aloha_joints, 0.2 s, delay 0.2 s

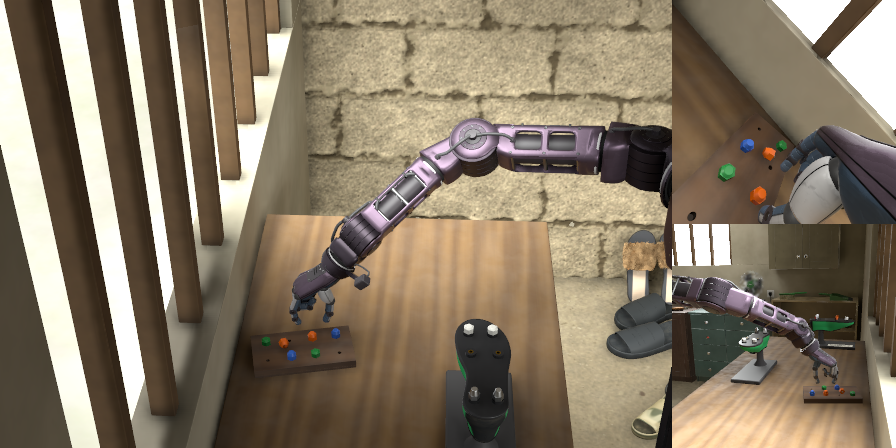R joints 88 54 -121 57 76 -33 50, 598 -464 69, 0 0 -100, 88 -48 0, 25, tips 12 13 104, 12 65 105, 6 36 62, -9 34 55, -18 33 50. Torso joints 672. Base. Camera 1427 904 1451, -44 -68 -59, -83 56 -3
[1.536, 0.941, -2.109, 1.004, 1.329, -0.570, 0.880, 0.31, 0.012, 0.013, 0.104, 0.012, 0.065, 0.105, 0.006, 0.036, 0.062, -0.009, 0.034, 0.055, -0.018, 0.033, 0.050, 0.672, 0.000, 0.000, 0.000]

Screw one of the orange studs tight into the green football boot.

[1.483, 0.921, -2.094, 0.954, 1.362, -0.527, 0.835, 0.22, 0.012, 0.018, 0.104, 0.012, 0.060, 0.105, 0.006, 0.036, 0.062, -0.009, 0.034, 0.055, -0.018, 0.033, 0.050, 0.672, 0.000, 0.000, 0.000]
